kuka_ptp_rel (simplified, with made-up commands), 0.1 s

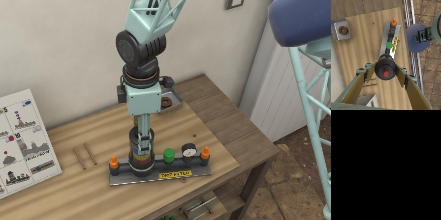R joints -16 29 130 1 21 124, 571 155 1035, 0 0 -100, -95 31 0, 73. Torso joints 220. Base. Camera 42 434 1805, 56 -38 -73, -51 -86 5

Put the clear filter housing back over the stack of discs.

PTP_REL {A1 0.05, A2 0.00, A3 0.02, A4 0.16, A5 -0.08, A6 8.89}
GRIP(64.0)
